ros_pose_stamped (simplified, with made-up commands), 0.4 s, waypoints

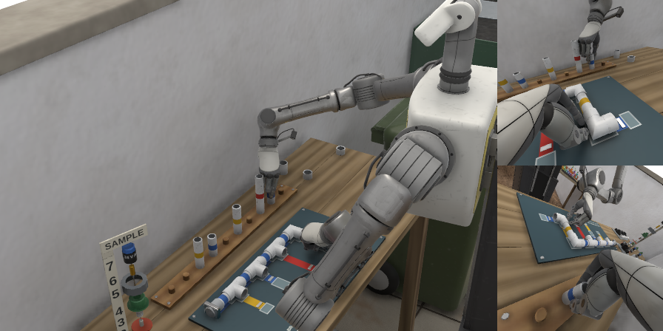R 622 -248 59, 8 4 -100, -45 89 0, 13, tips 15 28 134, 16 67 136, 7 47 80, -10 44 71. L 376 -77 31, -5 -40 -91, -99 13 0, 0, tips 17 -38 133, 17 -61 134, 7 -47 80, -11 -43 71. Base. Camera -135 1336 1245, 40 -75 -52, -89 -45 -4
right_pose: {position: {x: 0.6220, y: -0.2481, z: 0.0586}, orientation: {x: -0.232, y: 0.972, z: 0.010, w: 0.042}}
right_gripper: {position: 0.0135}
right_thumb: {thumb_x: 0.0148, thumb_y: 0.0275, thumb_z: 0.1344}
right_index: {index_x: 0.0164, index_y: 0.0673, index_z: 0.1363}
right_middle: {middle_x: 0.0072, middle_y: 0.0472, middle_z: 0.0796}
right_ring: {ring_x: -0.0103, ring_y: 0.0437, ring_z: 0.0712}
left_pose: {position: {x: 0.3755, y: -0.0769, z: 0.0314}, orientation: {x: 0.643, y: -0.737, z: 0.138, w: 0.156}}
left_gripper: {position: 0.0000}
left_thumb: {thumb_x: 0.0165, thumb_y: -0.0378, thumb_z: 0.1333}
left_index: {index_x: 0.0174, index_y: -0.0610, index_z: 0.1344}
left_middle: {middle_x: 0.0071, middle_y: -0.0469, middle_z: 0.0798}
left_ring: {ring_x: -0.0106, ring_y: -0.0435, ring_z: 0.0706}
base: {forward: 0.0000, left: 0.0000, turn_left: 0.000}

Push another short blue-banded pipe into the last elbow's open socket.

right_pose: {position: {x: 0.6179, y: -0.2486, z: 0.0823}, orientation: {x: -0.240, y: 0.970, z: 0.011, w: 0.041}}
right_gripper: {position: 0.0000}
right_thumb: {thumb_x: 0.0158, thumb_y: 0.0439, thumb_z: 0.1302}
right_index: {index_x: 0.0186, index_y: 0.0542, index_z: 0.1311}
right_middle: {middle_x: 0.0069, middle_y: 0.0474, middle_z: 0.0751}
right_ring: {ring_x: -0.0103, ring_y: 0.0437, ring_z: 0.0667}
left_pose: {position: {x: 0.3757, y: -0.0770, z: 0.0314}, orientation: {x: 0.643, y: -0.737, z: 0.138, w: 0.156}}
left_gripper: {position: 0.0030}
left_thumb: {thumb_x: 0.0156, thumb_y: -0.0362, thumb_z: 0.1343}
left_index: {index_x: 0.0165, index_y: -0.0648, index_z: 0.1354}
left_middle: {middle_x: 0.0062, middle_y: -0.0469, middle_z: 0.0796}
left_ring: {ring_x: -0.0106, ring_y: -0.0435, ring_z: 0.0716}
base: {forward: -0.0001, left: 0.0000, turn_left: 0.000}
